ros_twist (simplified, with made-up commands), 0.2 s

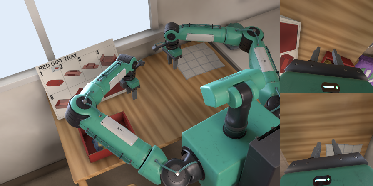R 659 -152 901, -1 0 -100, 100 2 -1, 38. L 612 127 888, 1 0 -100, -100 -8 -1, 43. Base. Camera -402 554 2040, 63 -29 -72, -51 -86 -9

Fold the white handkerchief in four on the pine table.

right_twist: {linear: {x: 0.102, y: -0.046, z: -0.036}, angular: {x: 0.01, y: 0.00, z: 0.15}}
right_gripper: {position: 0.038}
left_twist: {linear: {x: 0.121, y: -0.126, z: -0.015}, angular: {x: -0.02, y: 0.00, z: 0.10}}
left_gripper: {position: 0.041}
cmd_vel: {linear: {x: 0.000, y: 0.000}, angular: {z: 0.00}}
